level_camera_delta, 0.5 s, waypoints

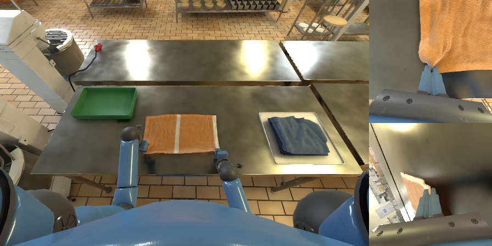R 191 810 329, 0 65 76, 0 76 -65, 3. L -240 810 327, 1 100 6, 98 0 -19, 4. Base. Head 0 57. Camera 854, 0 84 54, 100 0 0

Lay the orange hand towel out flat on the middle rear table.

R499516457501500499497 L498518457494499500496 B500500500 E500500
